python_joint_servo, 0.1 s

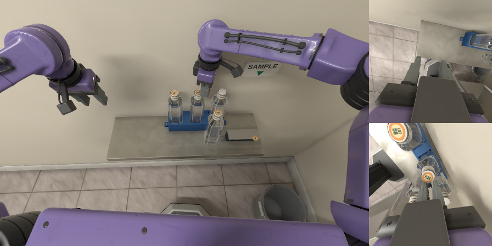R joints 110 19 68 83 -42 -93 11, 541 -51 243, 2 -1 -100, 97 -26 3, 13. L joints 103 78 92 127 -51 -114 91, 433 295 302, 21 2 -98, 8 -100 0, 44. Torso joints 784. Base. Head 3 59. Camera 118 4 705, 52 3 -85, 5 -100 0
right.servo_j([1.926, 0.334, 1.192, 1.453, -0.738, -1.630, 0.201])
right.gripper.move(0.013)
left.servo_j([1.802, 1.364, 1.606, 2.219, -0.894, -1.985, 1.592])
left.gripper.move(0.044)
torso.move(0.784)
base.move(0.000, 0.000, 0.000)
head.move(0.051, 1.021)

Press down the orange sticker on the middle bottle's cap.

right.servo_j([1.931, 0.347, 1.189, 1.473, -0.741, -1.627, 0.204])
left.servo_j([1.802, 1.363, 1.606, 2.219, -0.894, -1.985, 1.593])
head.move(0.049, 1.021)
